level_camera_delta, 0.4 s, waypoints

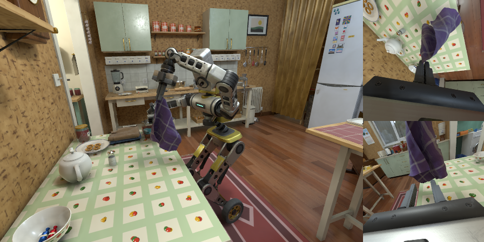R -136 337 975, 37 16 -91, -93 1 -37, 36. L -115 146 828, -34 91 -24, 87 21 -45, 2. Base. Camera 1268, -1 31 95, 100 4 0

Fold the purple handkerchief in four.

R503495485497494500500 L498500496500532500499 B500500500
